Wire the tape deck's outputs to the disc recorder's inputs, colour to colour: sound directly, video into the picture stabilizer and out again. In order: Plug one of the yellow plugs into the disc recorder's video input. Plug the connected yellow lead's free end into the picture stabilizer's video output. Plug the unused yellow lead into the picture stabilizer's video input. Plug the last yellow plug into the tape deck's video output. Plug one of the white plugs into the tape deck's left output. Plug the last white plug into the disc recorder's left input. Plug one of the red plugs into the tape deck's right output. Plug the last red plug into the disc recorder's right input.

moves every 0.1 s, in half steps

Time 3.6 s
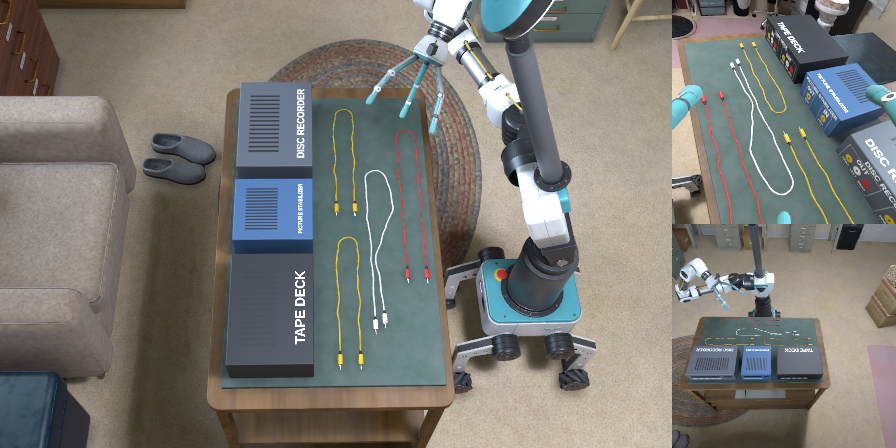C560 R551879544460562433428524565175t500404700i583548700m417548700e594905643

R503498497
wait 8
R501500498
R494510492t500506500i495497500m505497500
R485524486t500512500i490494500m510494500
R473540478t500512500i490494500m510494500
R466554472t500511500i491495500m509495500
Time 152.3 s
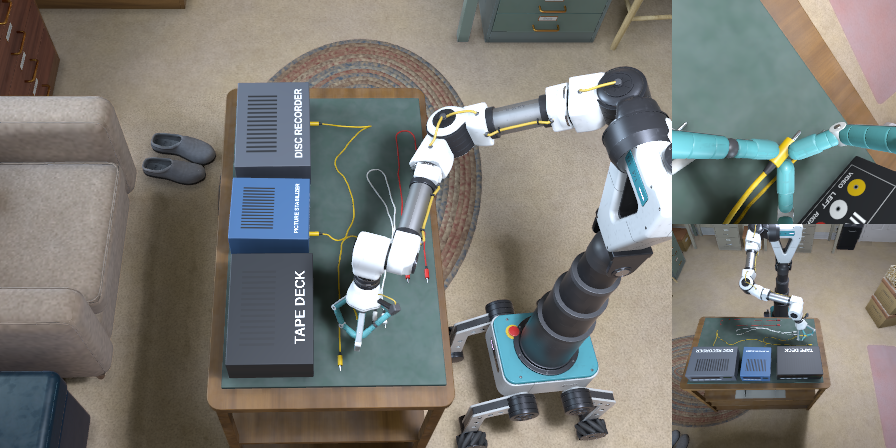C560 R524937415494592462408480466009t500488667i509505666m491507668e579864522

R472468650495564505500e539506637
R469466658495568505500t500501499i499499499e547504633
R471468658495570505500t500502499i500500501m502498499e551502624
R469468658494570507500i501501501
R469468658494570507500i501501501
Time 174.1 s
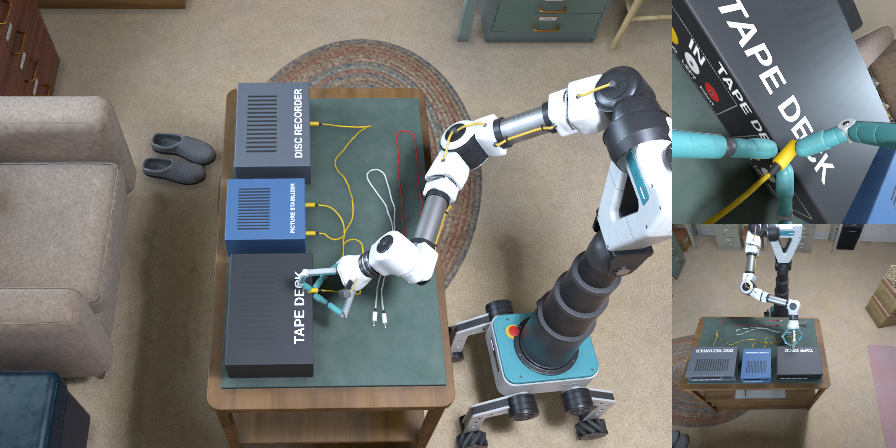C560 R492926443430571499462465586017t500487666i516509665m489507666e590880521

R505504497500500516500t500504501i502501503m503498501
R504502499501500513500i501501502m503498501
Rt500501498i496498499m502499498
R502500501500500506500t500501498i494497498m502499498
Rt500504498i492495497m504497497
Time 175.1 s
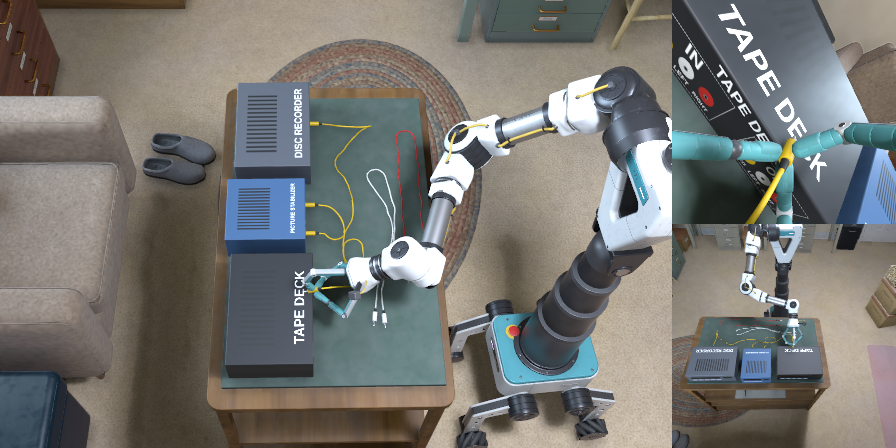C560 R493924443421561498468460586008t500492666i512507665m493505666e593883524

R564496501499500527500i496497498m506495496e535530530
R581520501499500533500e549540532
R570558502499500535500e554544523
R545586502500498531500e561552504
R522590502499498525500e561552490
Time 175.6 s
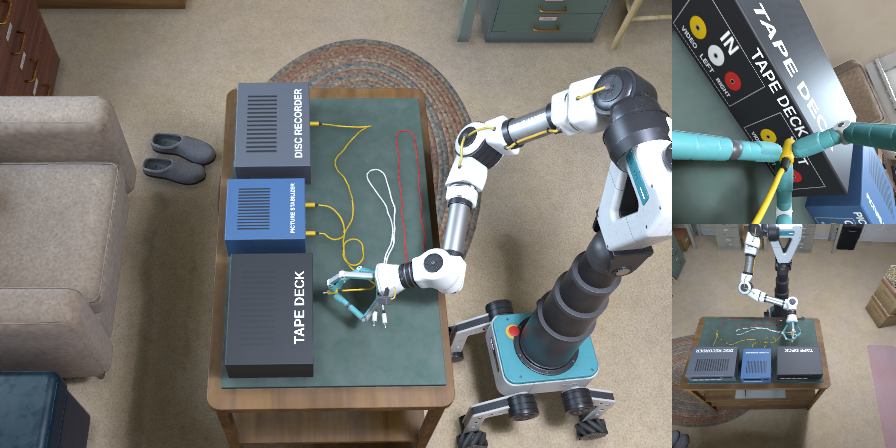C560 R504927443411545498476455586007t500492666i512507666m493504666e602891528

R511576499499498518500e557548482
R507546498m505495496e537532485
R504522499
hold
hold
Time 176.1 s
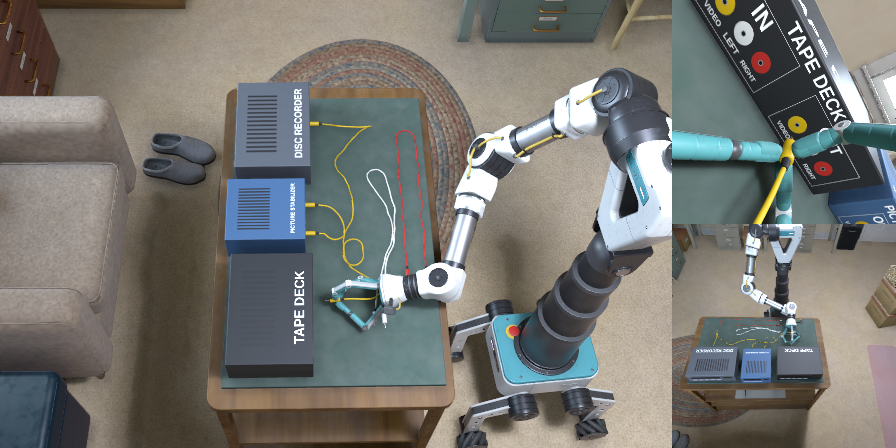C560 R505938443407536498480454586007t500492666i512507666m493504666e609897526

hold
hold
R490498499501502502500
R477500500501502504500e503504482
R468500497500504506500e505508474
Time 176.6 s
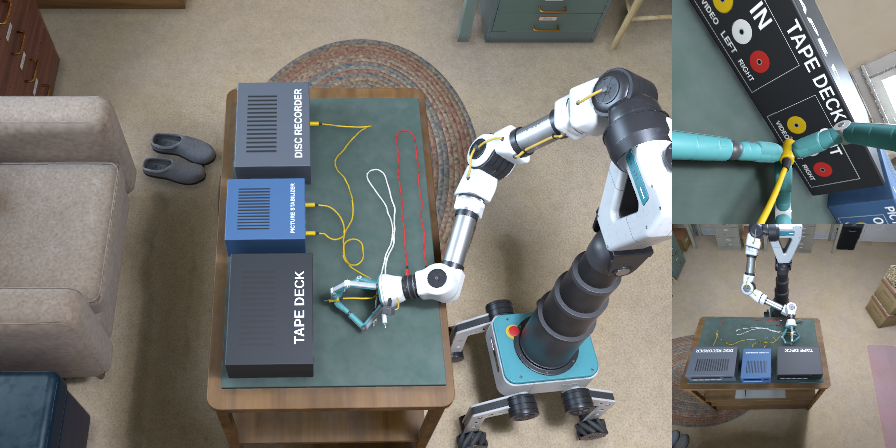C560 R504938444406535498481453586007t500492665i512507666m493503666e609897525

R469502498500504506500e507510475
R476502498e503506482
R484500500
R490498499
R494496498
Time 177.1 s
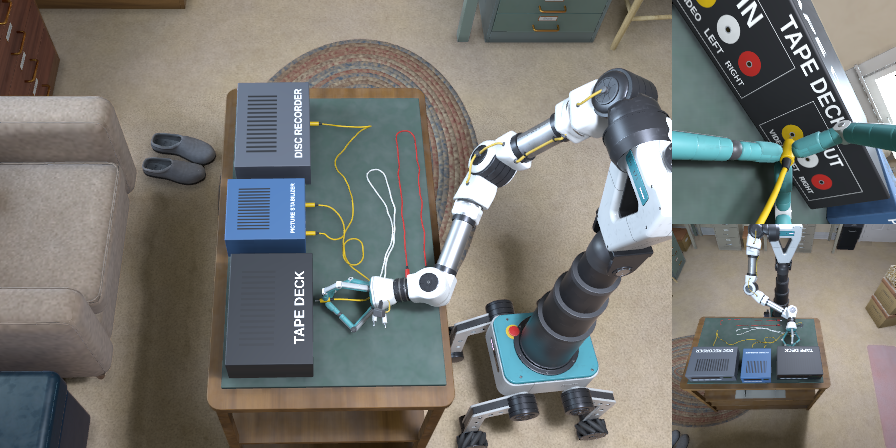C560 R499939444405533500483452586007t500492665i512507666m493503666e610898521

R494498498
R494498498i497497499m505495497
R494498498
R496498499
hold
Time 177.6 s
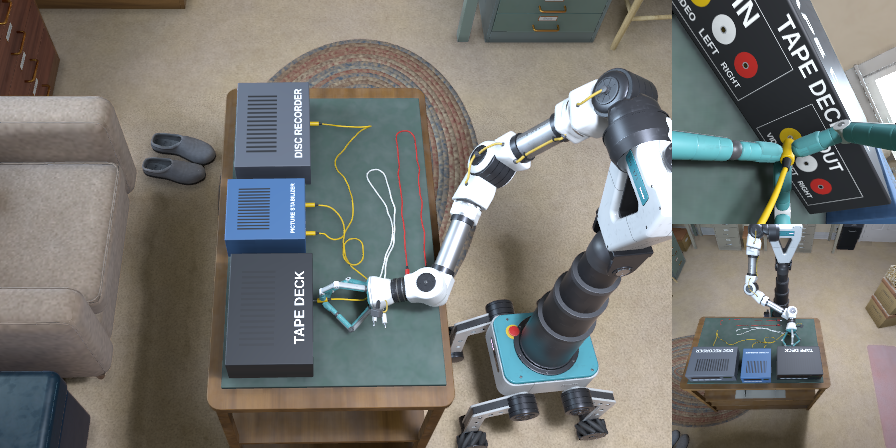C560 R497939444405533500483452586007t500492665i513507666m493503666e609898520

R499498498
hold
hold
Ri496497498m506495496
Rt500506497i495496497m507495495
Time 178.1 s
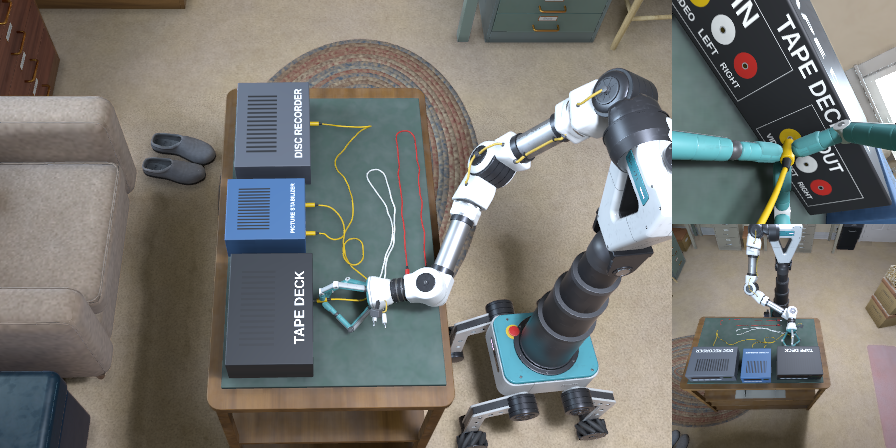C560 R497939444405533500483452586007t500492665i513507666m493502666e609898520

Rt500507496i493495495m509494494
R498502499
R496506499t500505498i495496497m507495496
R496508499i496497498m506496497
R492510500t500505498i495496498m507496496
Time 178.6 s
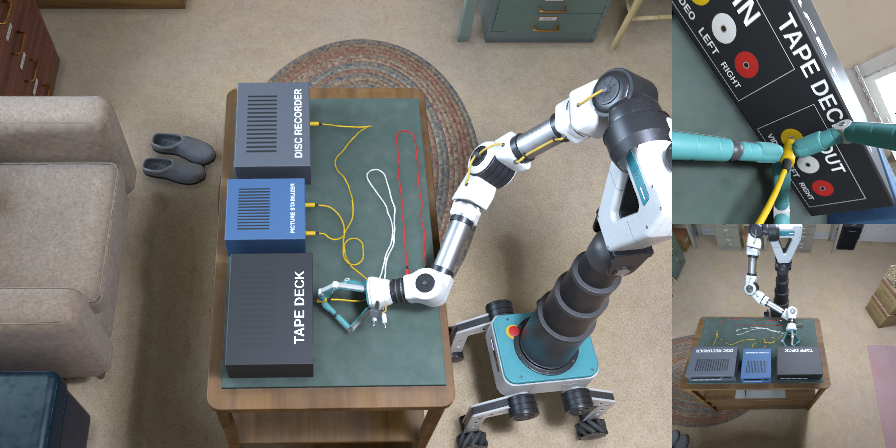C560 R497939444405532500484453586007t500493665i513507665m493502665e609898520

R487508501t500506497i493495497m508495495
R481506503i492494496m509495495
R472504503i491494496
R472504503
R476504504
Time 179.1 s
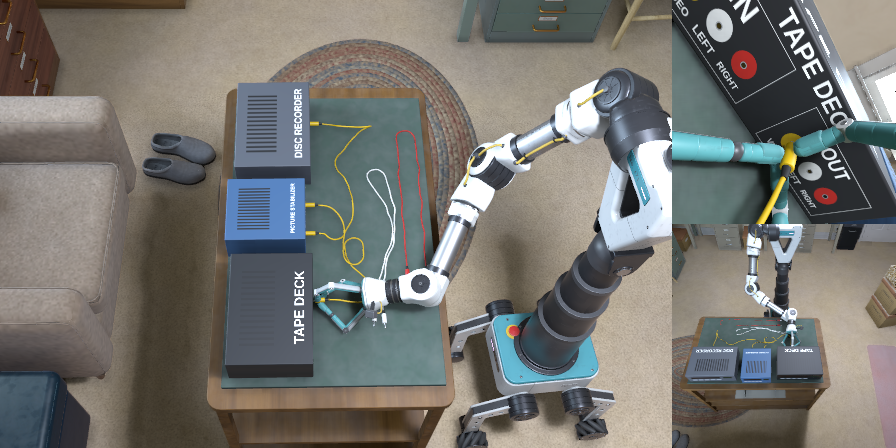C560 R494940443405532500483452586007t500494664i514508665m493500664e608898518

R484504504m509498496
R495502503
R498502501
Ri490493495m509499496
R498502501
hold
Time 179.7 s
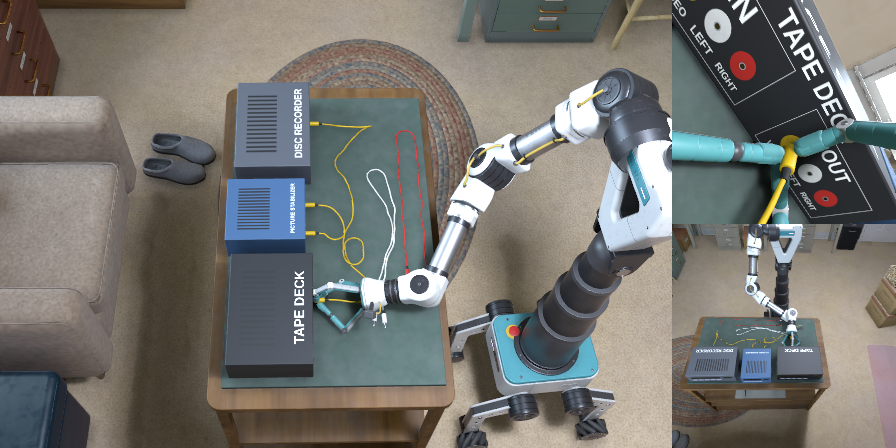C560 R493940443405532500484453586006t500494664i515508665m493500664e608898518

hold
R501502502t500502499i495496498m505500498
R503502503t500499500i499500500m501500500
Ri501500500m499500500
R504500501t500499500i501501500m499501500
R506498500t500498500i501501500m498501500
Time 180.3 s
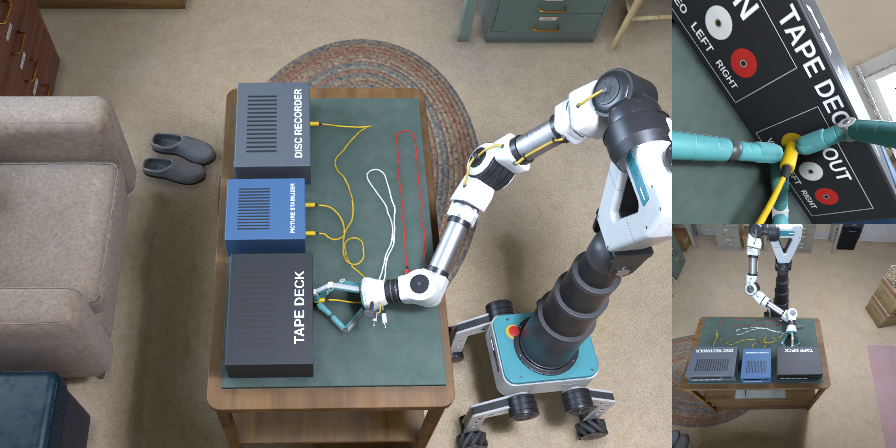C560 R494941444405533500484453586010t500492664i516508665m492501665e608898518

R509496498t500497500i502502500m498501500
R511494499t500491501i505504501m492506501
R513494497501500498500t500491502m493507502
Ri502501501m495506502
R509496498t500497501i499499501m498503501
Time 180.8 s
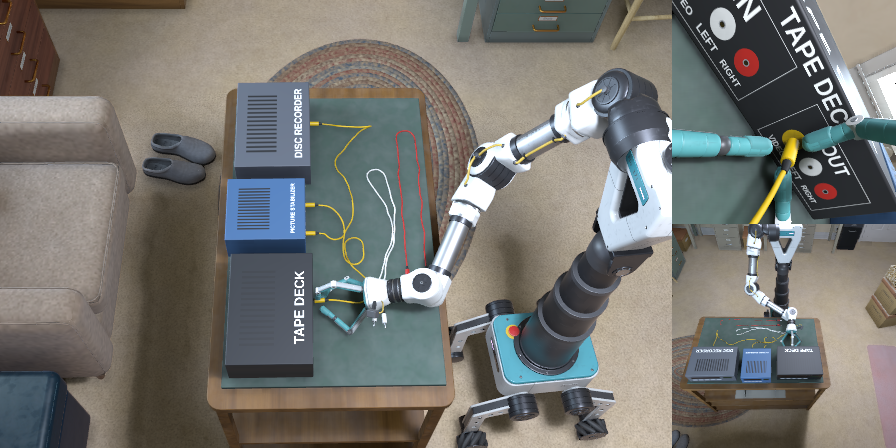C560 R495940444406534500483453586027t500482666i521512666m484508667e609898519

R507496498t500499501i497499501
Rt500499501i496498501e495496503
hold
Rt500502500m502499500
Rt500505500i496497500m504498500
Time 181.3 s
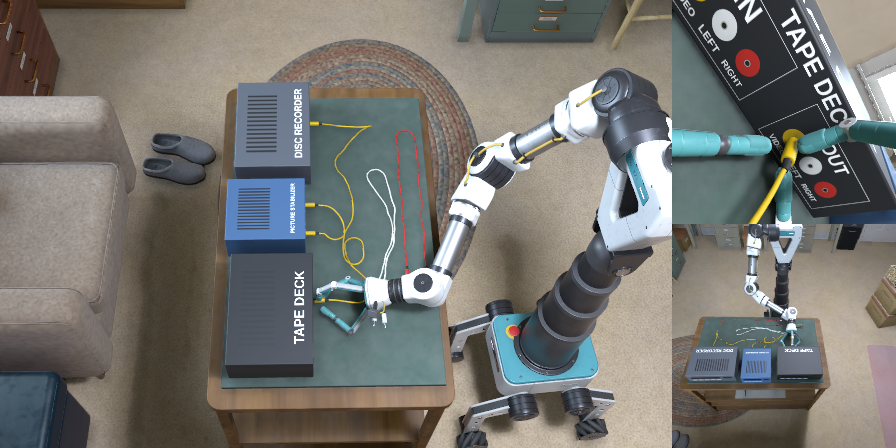C560 R496940444406534500483453586023t500482667i517509668m485508667e609898519

Ri496497500
Rt500505501i495498500m504498501
Rt500505500i495498500m504498501
Rt500505500i500501500m504498500
Rt500505500m505498500
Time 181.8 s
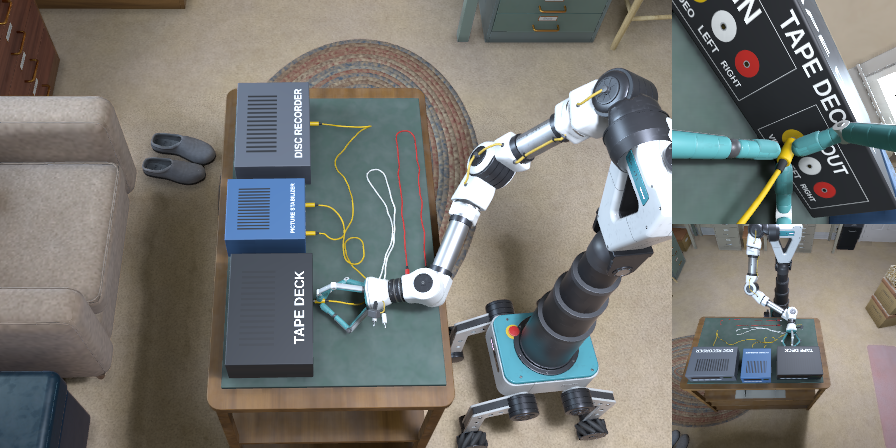C560 R496940444406534500483453586011t500490668i513507668m490505668e609898519

Rt500500499i498499499m501500499
Rt500503497i493496497m504497497
Rt500506496i490494495m507495495
Rt500507496i490494494m508495495
Ri489494494m509496495
R502500499t500507495i488493493m510495494
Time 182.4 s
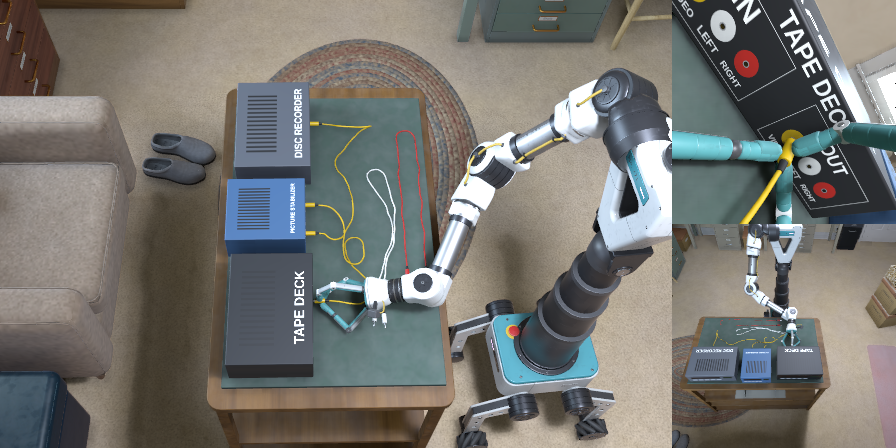C560 R496940444406533500483453586009t500491666i512507667m492505667e609898519

R502502499t500508495i487492492m511495493
Ri486492492m511494493
R502504499
hold
hold
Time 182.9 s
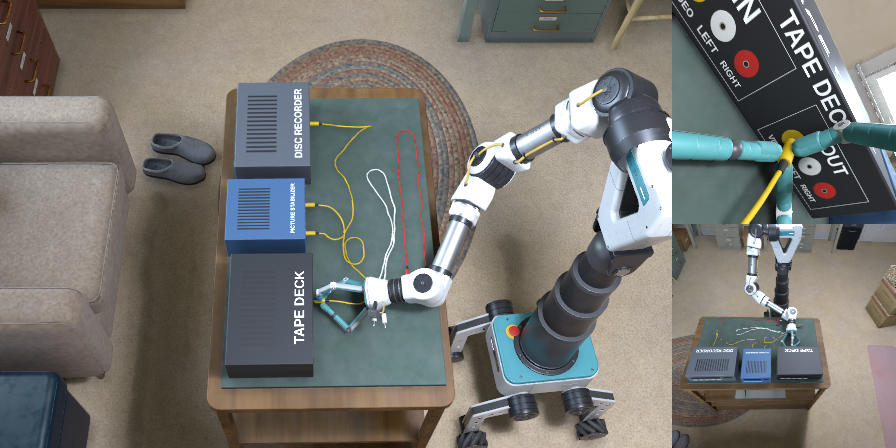C560 R496940444406533500483453586008t500492666i513507667m492505667e609898519

R501504498
R497504497
R486504498
R477504500
R477504502
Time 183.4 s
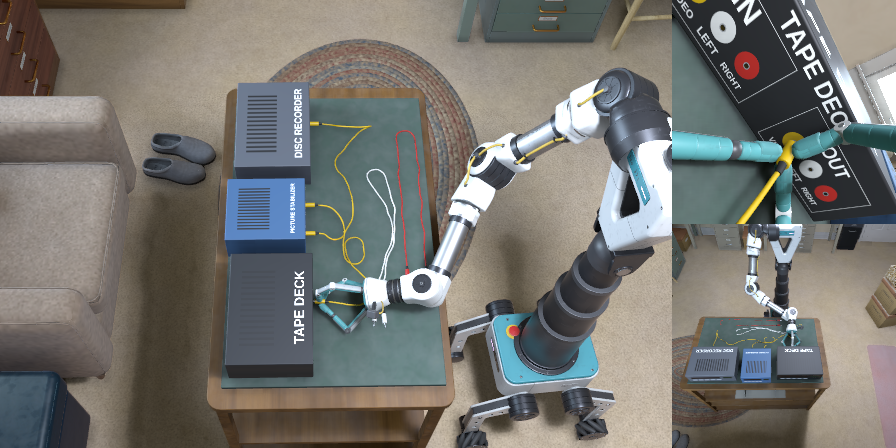C560 R495940443406533500483453586008t500492666i512508665m492504666e608898518

Ri488492496m511496495
R487502503t500508496i488492496m511495495
R491502502
R494502500
hold
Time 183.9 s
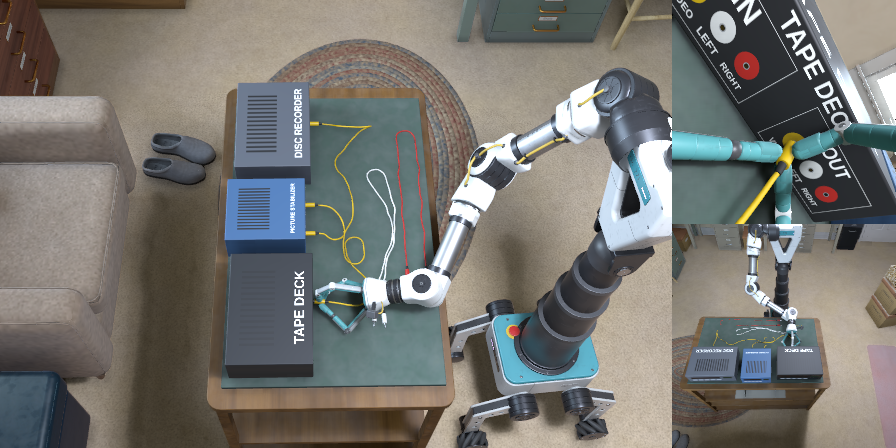C560 R495940443406533500483453586008t500492665i512508665m492504665e608898518

hold
R491500502
R491498504
R489496503
R486496505
R484496504
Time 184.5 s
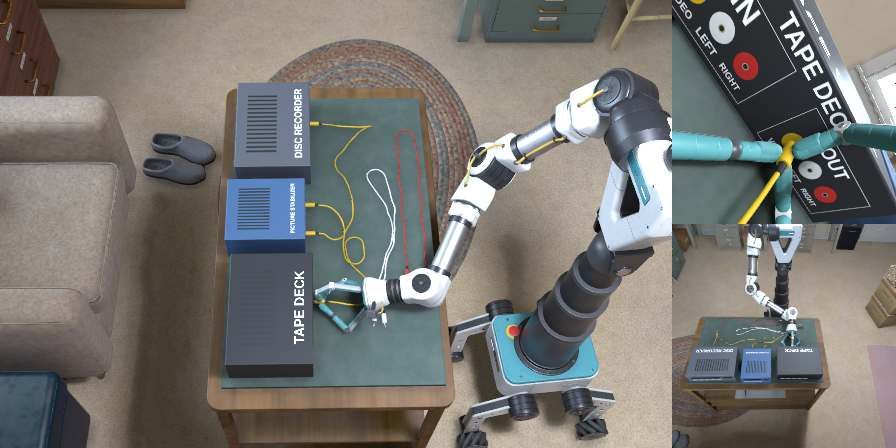C560 R495940443406533500483453586008t500492665i512507665m492504665e608898518

R482496505
R484498504
R489498503i487492494m510494495
R495498503
R500498500
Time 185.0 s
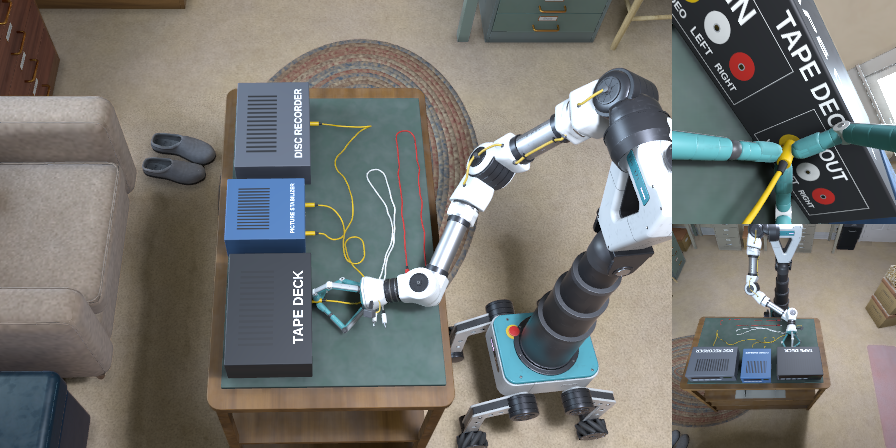C560 R493940444406533500483453586008t500492665i512507666m492504665e608897518

hold
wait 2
R502498499t500504498i493496497m505497498
R504496499t500500499i499500500m501500500
R504494499t500499500i501500500m499500500
R506494500t500499500i501501500m499500500
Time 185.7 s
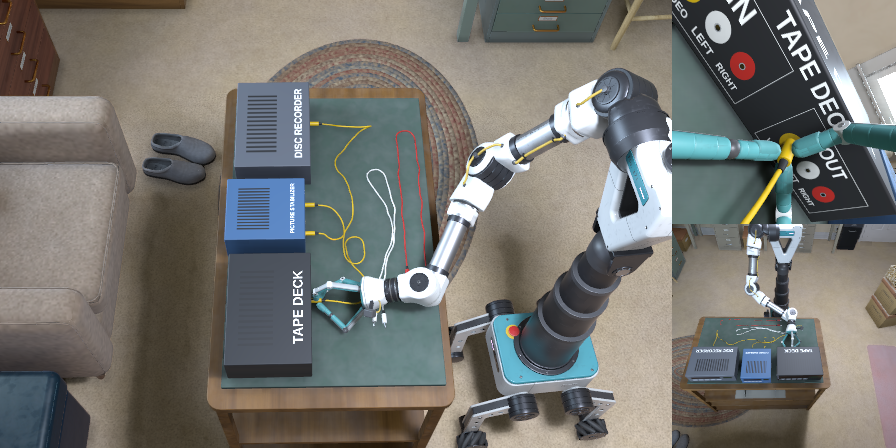C560 R493940444406534500483453586010t500490666i512507667m491505667e608897518

R517492498t500498500i502501500m498501500
R529490500t500498499i503502499m498501499e506502516
R542484499501500498500t500497499i503501500m497502499e511504522
R548476501500500494500t500496500i501500500m497502500e510502525
R546452500500500484500t500496501m497502501
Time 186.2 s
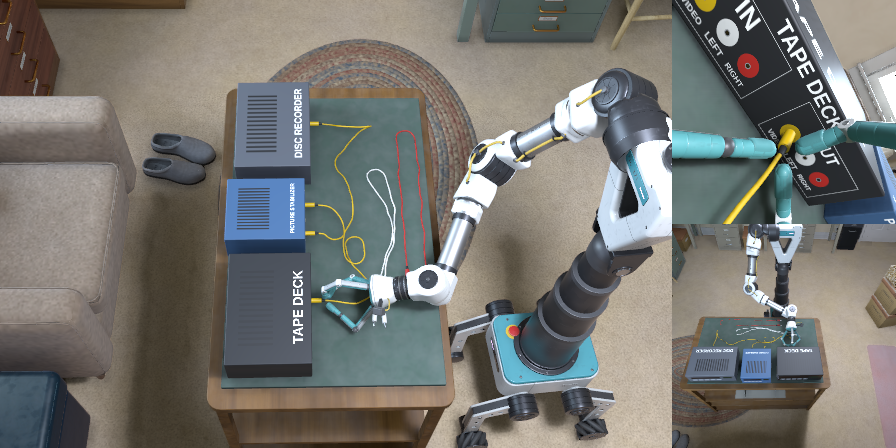C560 R500937444407536500482453586019t500485666i515509667m487507666e610898521

R545430502503496474500i499500501
R545422502509482467500t500499501m499501501
R546434504516466465500e478464575
R546452506521448468500e469450597
R544470508524438473500e467436607
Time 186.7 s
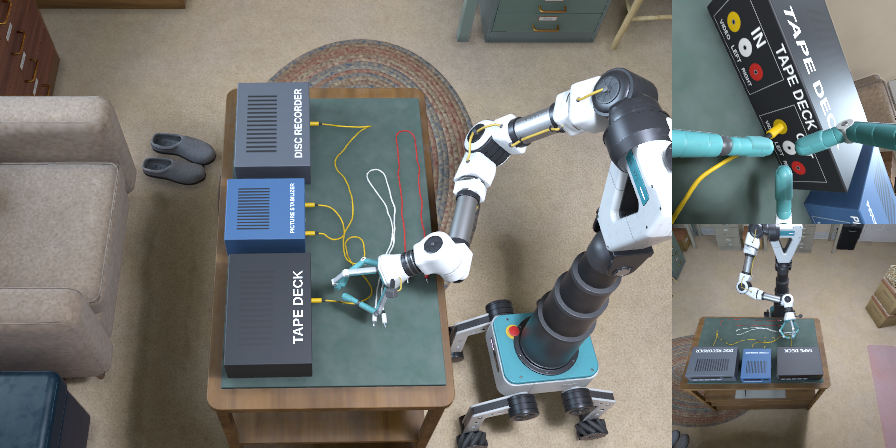C560 R509926444418555487456452576021t500483667i515509667m485508667e608894533

R542482507523434475500e465426606
R540486507525432476500
R538486506523432475500
R538488506523430475500
R538488504523430475500
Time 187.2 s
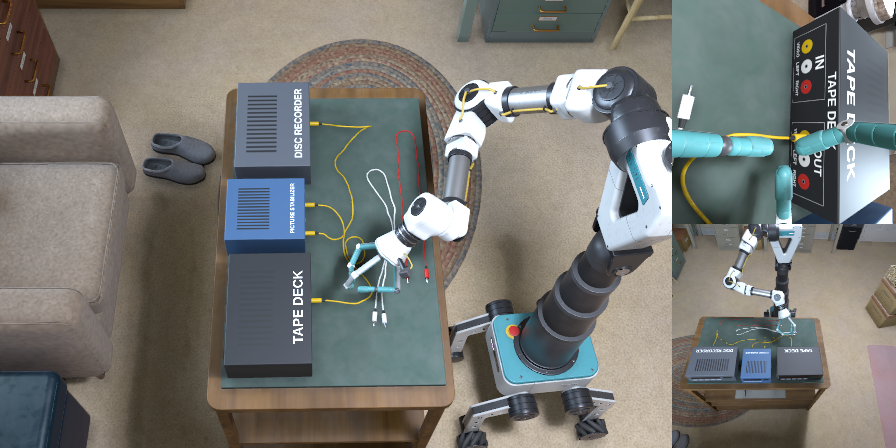C560 R518925444441572463420453537021t500483667i515509667m485508667e600878552

R536490504523430475500
R536492504525430476500e444394530
R535496501525430476500
R535510499526430474500
R535528499524432473500
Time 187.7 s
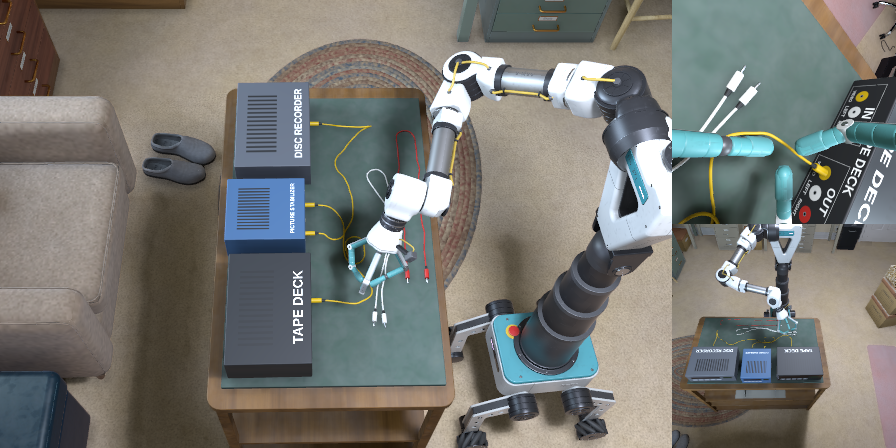C560 R526925444470585456407463492021t500483667i515509667m485508667e590858557

R534546499521438475500
R530554496518444478500
R524550496515456483500
R518538496511468489500
R513524499508480494500
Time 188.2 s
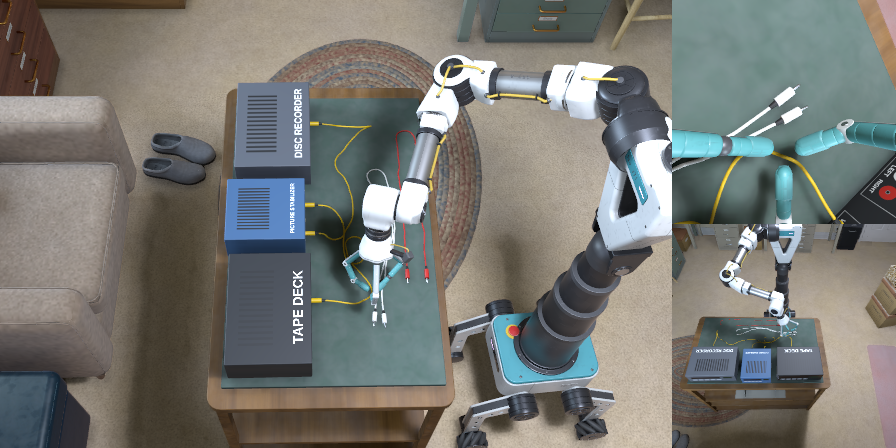C560 R534936444500592462414480453021t500483667i515509667m485508667e583853549

hold
R504502499
hold
hold
R512504487
R522512473498500499500
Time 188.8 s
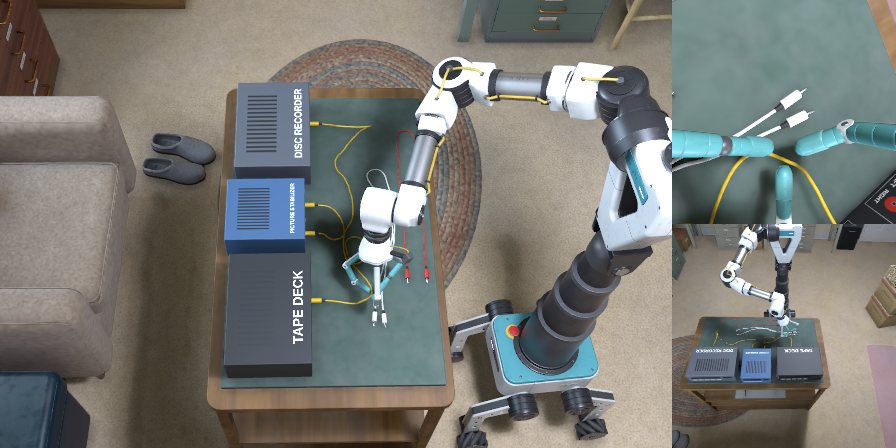C560 R534937445501593463415482451021t500483667i515509667m485508667e582853548

R535524454496498501500
R542532445494498500500
R540538451
R531540463496498501500e503524480
R518542478
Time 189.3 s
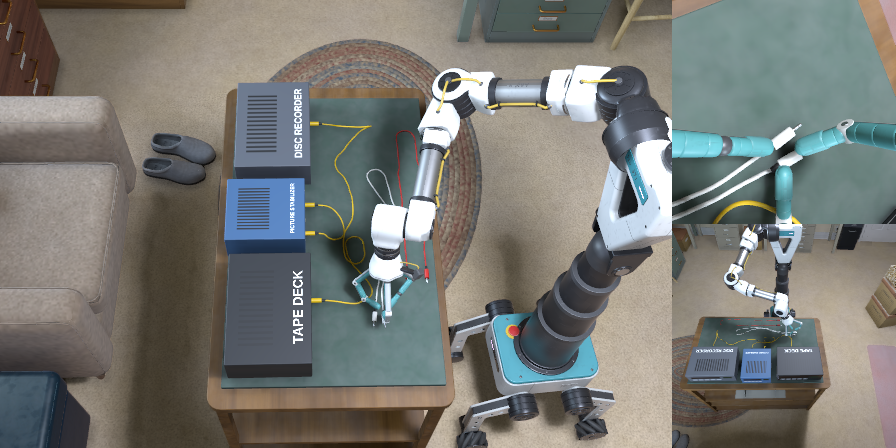C560 R541944435502592460416480450021t500483667i515509667m485508667e582859543

R509538490
R507526496
R511514497
R522506496m498501501
R530502496m498502502
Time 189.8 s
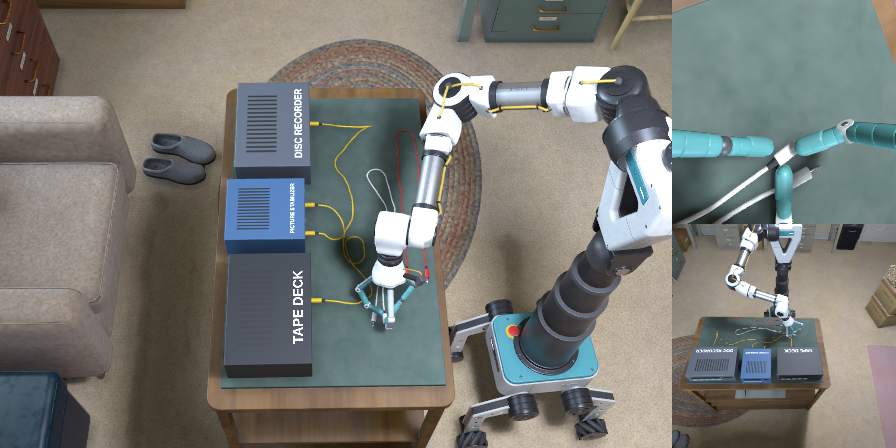C560 R543949434501591459416479450020t500483667i515509667m486508666e583861543

R530490496
R523474498m498501503
R501462511502506499500
R479452525502514499500
R457452542504522499500m501499499
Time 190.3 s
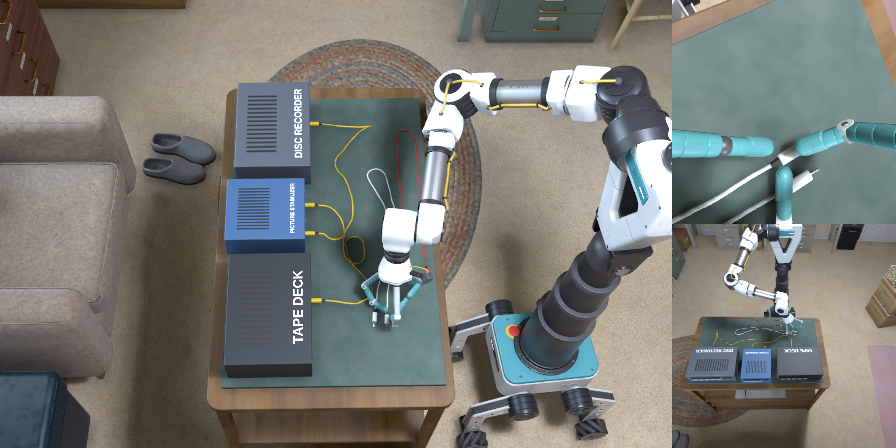C560 R545944435501592460414480452022t500483667i515509667m484509669e584860545

R447454550504526499500
R448462546504524499500
R459472536504518501500
R475482522504512501500
R489490511502506501500
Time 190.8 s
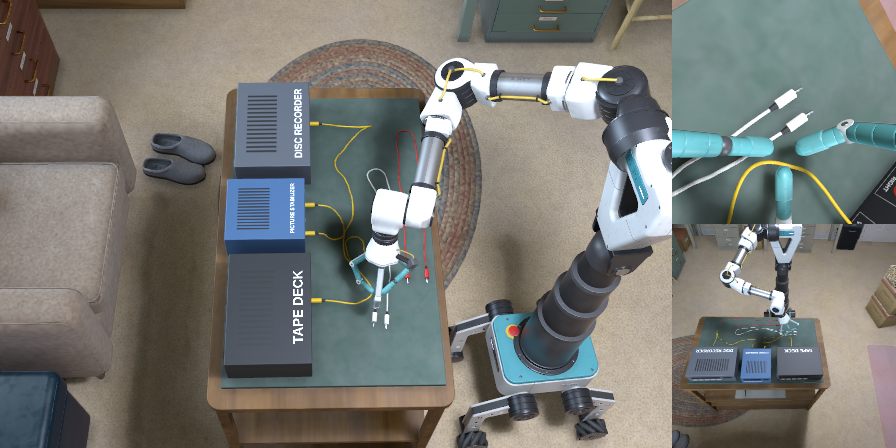C560 R535938444495593463408481465021t500483667i515509667m485509668e584856550

hold
hold
hold
R502510484
R503522468e490508475
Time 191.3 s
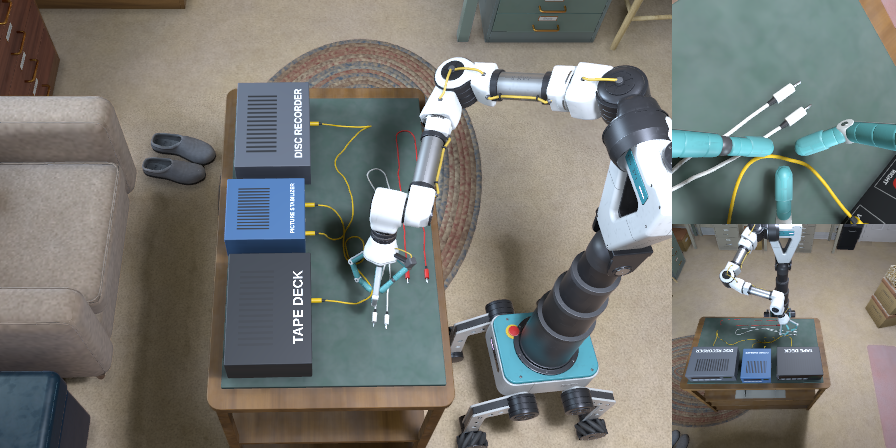C560 R535938444495593463408481466021t500483667i515509667m485509668e584856550

R503540451
R503548445
R502550453
R505548468
R502542484
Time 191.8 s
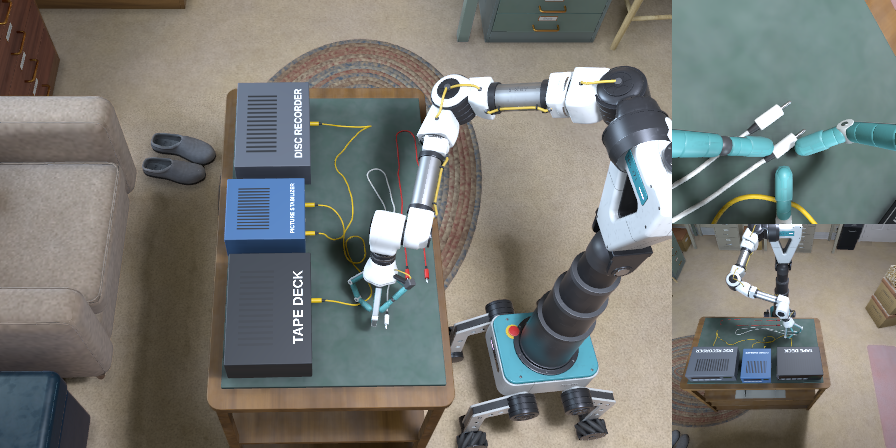C560 R535948435495593463408482466021t500483667i515509667m485509668e582861541

R502536494
R503526497t500502499i497498498m504498498
R502516494t500502501i498499501m502499500
Rt500504501i497498502m504498501
R504514495t500504501
